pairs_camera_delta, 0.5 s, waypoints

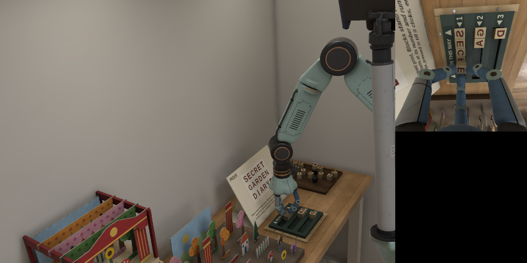R 308 278 1534, 14 89 44, 36 36 -86, 14, tips 0 -18 146, 15 10 146, -7 4 144. Base. Camera 943, -10 -92 -39

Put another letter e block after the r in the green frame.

position x=-4 y=+3 z=-5 rotation rx=-0.9 ry=-2.6 rz=-1.3 grip=-13 thumb thumb_x=+0 thumb_y=+4 thumb_z=-1 index index_x=-3 index_y=-5 index_z=-2 middle middle_x=-1 middle_y=+1 middle_z=+1
